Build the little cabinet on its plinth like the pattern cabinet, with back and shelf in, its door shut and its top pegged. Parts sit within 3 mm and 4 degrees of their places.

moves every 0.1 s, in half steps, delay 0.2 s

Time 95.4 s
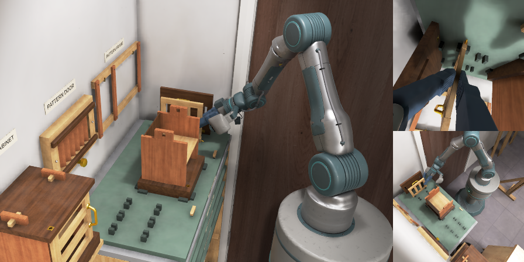C531 R513719619423561519476500403008e587602555

R503446497500502500500
R505442495498504499500
R510440491488508495500
R521440484481514491500
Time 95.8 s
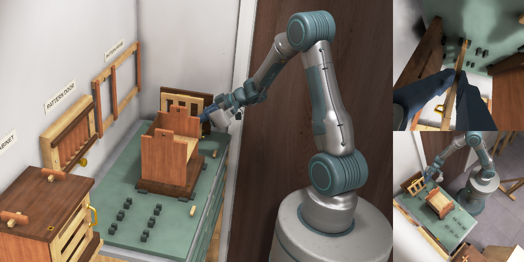C531 R514712619423561519476500403008e589599551

R527448479475518487500
R529458476473520485500
R528468475471520485500
R527472475471520486500
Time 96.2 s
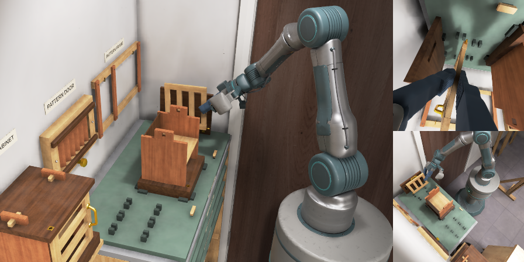C531 R517701616429568518467490406008e594593540

R526474474471522485500
R524474469472522483500
R524476467473520484500
R523476463472520482500
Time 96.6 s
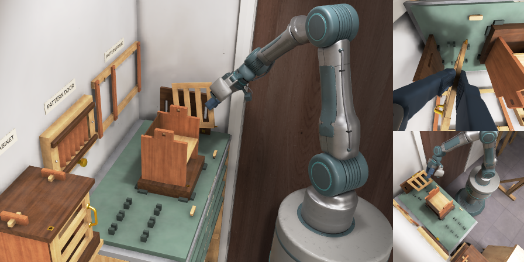C531 R523695611439578512451475416008e597589533

R519476460472520483500
R516476458472520483500
R514478455473522483500
R514478453473522482500
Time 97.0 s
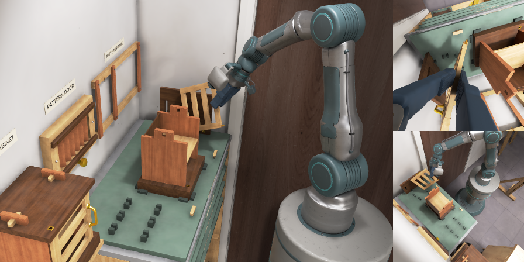C531 R527690604451587504436467430008e599588528

R511478449474520482500
R512480448474520481500
R508480447474520480500
R507480445474520481500
